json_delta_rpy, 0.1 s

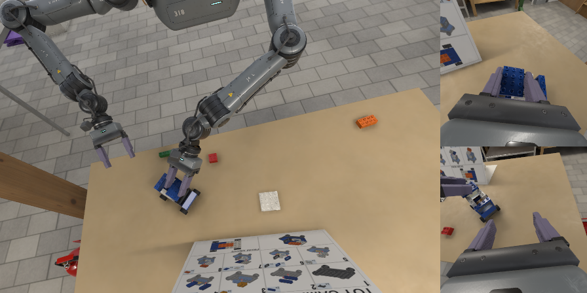R 497 -394 140, 80 17 -57, 20 -98 0, 79. L 640 -206 123, 61 -56 -56, -68 -74 0, 47. Camera 899 2 785, -49 -5 -87, 17 97 -15

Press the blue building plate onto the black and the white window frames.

{"right": {"position": {"x": -0.1, "y": 0.1, "z": 0.0}}, "left": {"position": {"x": 0.5, "y": -0.4, "z": -2.4}, "grip": 0.39}}
